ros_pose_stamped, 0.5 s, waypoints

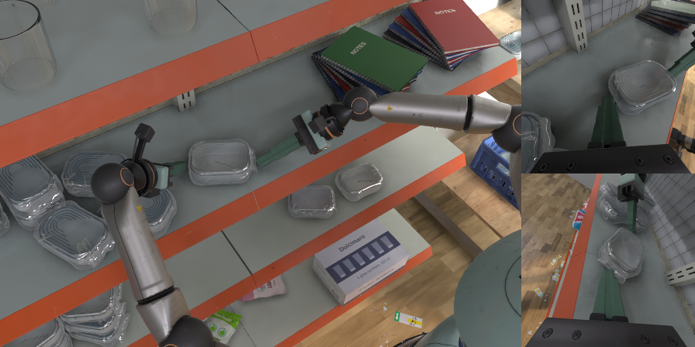R 576 46 1050, 30 78 -55, 90 -4 43, 0. L 653 202 1054, 41 -64 -65, -77 -63 14, 0. Camera 19 411 1847, 52 -34 -78, -54 -84 0
right_pose: {position: {x: 0.5760, y: 0.0463, z: 1.0499}, orientation: {x: -0.567, y: -0.674, z: -0.448, w: 0.155}}
right_gripper: {position: 0.0000}
left_pose: {position: {x: 0.6534, y: 0.2024, z: 1.0542}, orientation: {x: 0.833, y: -0.361, z: 0.346, w: 0.237}}
left_gripper: {position: 0.0000}

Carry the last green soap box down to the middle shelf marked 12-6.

right_pose: {position: {x: 0.5808, y: 0.0574, z: 1.0519}, orientation: {x: -0.568, y: -0.673, z: -0.449, w: 0.153}}
left_pose: {position: {x: 0.6470, y: 0.1922, z: 1.0582}, orientation: {x: 0.832, y: -0.361, z: 0.347, w: 0.239}}
left_gripper: {position: 0.0008}
